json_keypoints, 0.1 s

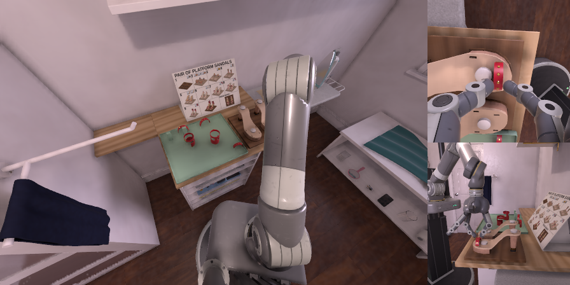R 667 -100 101, 0 0 -100, -83 -56 0, 13, tips 0 -20 176, 30 124 158, 0 17 178, -30 124 158. Camera 11 167 757, 56 9 -82, 15 -99 0
{"arm": {"points": [666.7, -99.6, 221.3, 680.4, -90.7, 101.2, 652.9, -109.5, 101.3], "thumb": [0.0, -19.8, 175.9], "index": [30.3, 123.6, 158.1], "middle": [0.0, 16.9, 178.4], "ring": [-30.3, 123.9, 157.6]}}

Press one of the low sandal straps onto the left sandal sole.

{"arm": {"points": [666.7, -99.7, 222.0, 676.2, -93.5, 101.9, 656.5, -106.9, 102.0], "thumb": [0.0, -14.9, 175.9], "index": [30.3, 124.1, 157.6], "middle": [0.0, 11.0, 178.4], "ring": [-30.3, 124.0, 157.5]}}
